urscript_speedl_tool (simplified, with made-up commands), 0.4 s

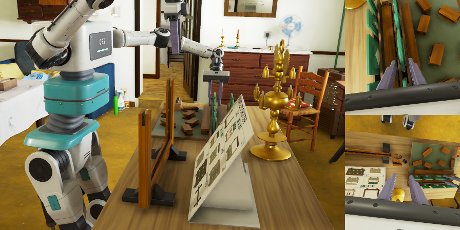R 19 150 1317, 9 98 17, 18 -18 97, 38. L 222 461 1745, -5 87 -50, -99 0 10, 36. Base. Camera 546, 1 29 96, 100 -3 0

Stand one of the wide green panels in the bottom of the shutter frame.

right: speedl(in_tool([0.000, 0.000, 0.000, 0.00, 0.00, 0.00]), a=5)
right: rq_move(179)
left: speedl(in_tool([0.000, 0.000, 0.000, 0.00, 0.00, 0.00]), a=5)
left: rq_move(255)
set_base([0.000, 0.000, 0.000])
